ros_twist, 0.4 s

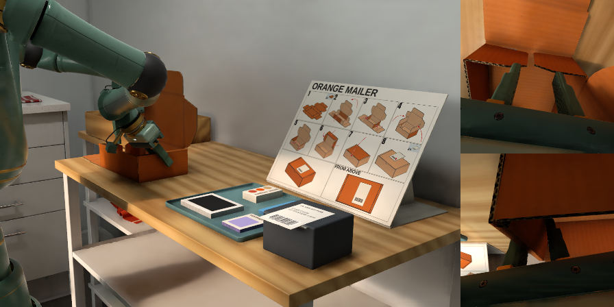R 511 -19 46, 61 -9 -79, -5 99 -15, 24. L 502 198 78, 6 -1 -100, 100 0 6, 45. Base. Camera -162 -1230 375, 58 78 -22, 80 -59 0

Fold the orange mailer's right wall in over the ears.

right_twist: {linear: {x: 0.001, y: -0.001, z: -0.003}, angular: {x: -0.01, y: 0.00, z: -0.02}}
right_gripper: {position: 0.013}
left_twist: {linear: {x: 0.000, y: 0.000, z: 0.000}, angular: {x: 0.00, y: 0.00, z: 0.00}}
left_gripper: {position: 0.046}
cmd_vel: {linear: {x: 0.000, y: 0.000}, angular: {z: -0.003}}
